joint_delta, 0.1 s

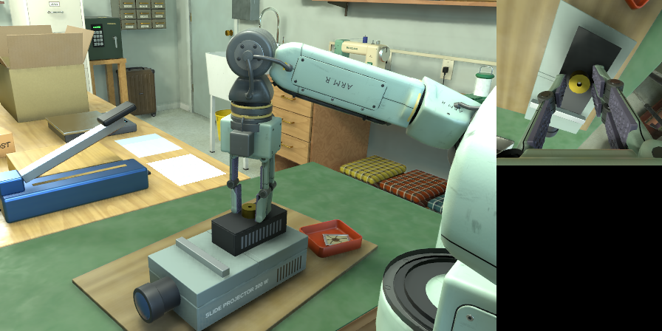R joints 84 109 -66 108 -64 105 103, 603 -177 145, 0 0 -100, -95 -32 0, 35. Torso joints 585. Base. Camera 173 327 471, 61 -71 -36, -75 -66 2

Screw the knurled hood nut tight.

R498495503500496505223500 B500500500
